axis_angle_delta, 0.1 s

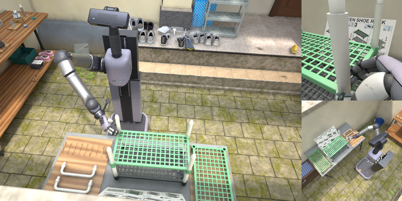R 505 73 226, -8 76 -65, 99 11 1, 26, tips 14 20 105, 20 60 106, 6 57 105, -8 35 48. Base. Camera 1149 294 1196, -67 -4 -74, -8 100 2

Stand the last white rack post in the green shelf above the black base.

position: 0.3 -1.9 0.2; rotation: 0.09 0.47 -0.88 1.1; gripper: 3.5; thumb: -0.1 -0.3 0.0; index: 0.0 0.4 0.0; middle: -0.1 0.9 0.0; ring: 0.0 -0.2 0.6
base: 0.0 0.0 0.0
